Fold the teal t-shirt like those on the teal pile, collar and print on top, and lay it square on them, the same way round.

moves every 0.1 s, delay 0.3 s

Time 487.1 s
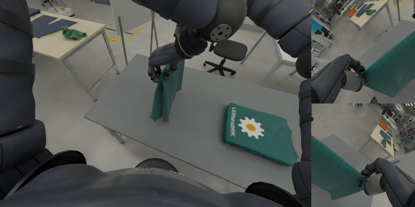C557 R529571376500600500406500535003t516540623i521560626m504558625r487554622l473554609e591538304 L505570325500600499587500451004t516458622i520438626m504440625r487445622l473443610e453494307 E508557

hold
hold
hold
hold
hold
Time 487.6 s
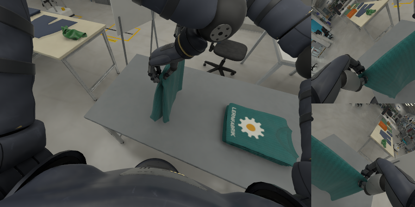C557 R529571376500600500406500535003t516540623i521560626m504558625r487554622l473554609e591538304 L505570325500600499587500451004t516458622i520438626m504440625r487445622l473443610e453494307 E508557

hold
R501499499500501499500 L499499500500501500500
R502498499500503499500 L497498501500502500500
R504496498500505500500 L495496503500504500500
R505495497500507501500 L494495504500506500500
R506494497500508500500 L494495504500507500500
R506494496500509500500 L493495504500507500500
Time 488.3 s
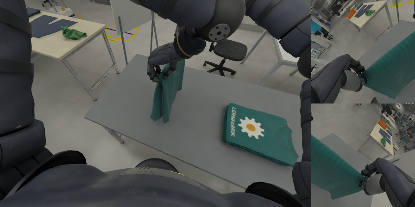C557 R529570375501600500408501538003t516540623i521560626m504558625r487554622l473554609e593537303 L504570325500600499586500448004t516458622i520438626m504440625r487445622l473443610e452494307 E508557

R507495496500509500500 L493495505500507500500
R506495496500509500500 L493495505500507500500
R506495497500509500500 L493495506500508500500
R506495496500509500500 L494495506501508500500
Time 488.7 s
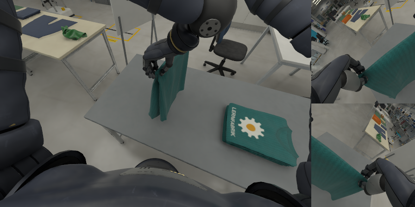C557 R532568374500600500413500550003t516540623i521560626m504558625r487554622l473554609e597536300 L501568328500600499580500440004t517458622i520438626m504440625r487445622l473443610e446493307 E508557

R507495496500509500500 L494495506501507500500
R507495496500509500500 L494496506500507500500
R507496496501509500500 L494496506500508500500
R506496496501509500500 L494496507501508500500
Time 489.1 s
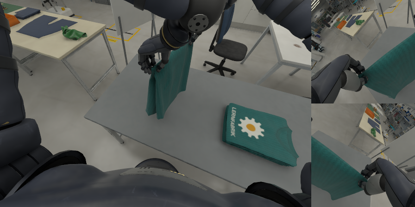C557 R535566373500600500420500560003t516540623i521559626m504558625r487554622l473554609e600534298 L499566330500600500573500432004t517458622i520438626m504440625r487445622l473443610e442493307 E508557

R506496495501509501500e509492491 L494496507501508500500
R506496495500509501500 L495496507501508501500
R506496494500509501500 L495496507501508501500
R506496494501509501500 L495497508501508501500
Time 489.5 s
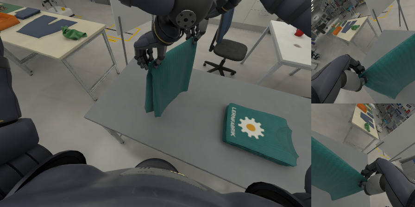C557 R538564371500600501429499571003t516540623i521559626m504558625r487554622l473554609e605531294 L496564333500600500564500423004t517458622i520438626m504440625r487445622l473443610e436493307 E508557

R506497494501509500500 L496497508501508501500
R505498495501509500500 L496498508501508501500
R505497495501509501500 L496498508501508500500i500520493
R505498494501509501500 L497498508501508500500
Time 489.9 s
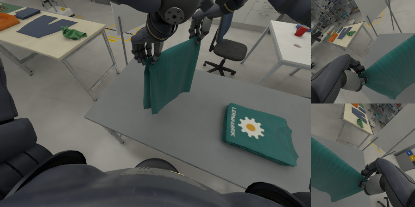C557 R540563369499600502438498579003t515540623i521559626m504558625r487554622l473554609e607529291 L494563336498600502555502417004t517458622i520438626m504440625r487445622l473443610e432494307 E508557

R505499494501509500500 L497498507501507500500l500501500
R504499494501509500500 L497498507501507501500e492500498
R505498494501509501500r501498500 L497498508502507501500m501509497e492500498
R505498494501509501500 L498498508502507500500e492501499
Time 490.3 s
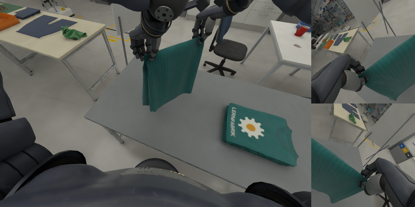C557 R542562367498600503449496586003t515540623i521559626m504558625r487554622l473554609e611528288 L493562340498600503545504411003t518458622i520438626m504440625r487445622l473443610e428495307 E508557

R504498494501509500500 L498499508501507500500t501474487
R503498493501509500500 L498499509501507501500i500520492r500501500
R503499493501509500500e503493493 L498499509501507500500
R503499493501509500500 L498499508502507500500i501521492
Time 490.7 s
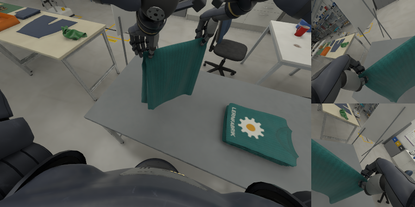C557 R544562364498600506463494593003t515540623i521559626m504558625r488554623l473554609e613526285 L492562344498600505534506406003t518458622i520438626m504441625r487446622l473444610e423496307 E508557

R503499493501509500500 L499499508502507500500
R503499493501509500500 L499500508501508500500
R503500493502509501500 L499500509501508500500m500509496l500501500
R502500493502509500500 L499500509502508500500
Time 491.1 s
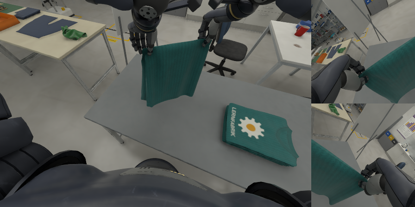C557 R546561361499600507476492597003t515540623i521559626m504558625r488554623l473554609e614523282 L491561348498600508524508403003t519458623i522438626m504441625r487446622l473444610e420498307 E508557

R502500493501509500500 L500500508502508500500
R501499492501509500500 L500499508501509500500
R501499492501509500500 L500499509501509500500
R500499492501509500500 L500499509502509500500
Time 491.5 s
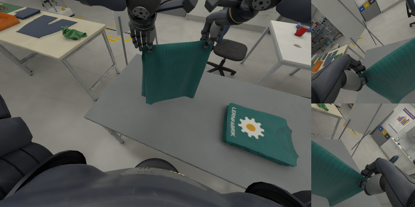C557 R547561358499599510489490599003t515540623i521559626m504558625r488554623l473554609e615522281 L491562352499599510512510401003t520458623i523438626m504441625r487446622l473445610e416500307 E508557

R500500492501509500500 L500500509502509500500
R500501491501509500500e498493499 L501500509501509500500
R500500492501508500500e497492499 L501500509501508500500
R500499492501507500500 L501499507502507500500
